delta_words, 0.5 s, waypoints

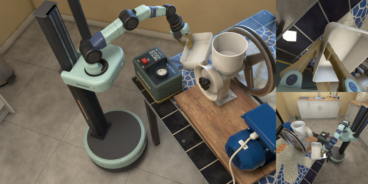R 112 1081 1090, 39 91 -15, 85 -42 -32, 2. Camera 1174, -11 79 60, 99 13 0

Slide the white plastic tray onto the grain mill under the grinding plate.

R left 77 up 130 near 54 tipaway 3 ccw 9 tipleft 11 close 2
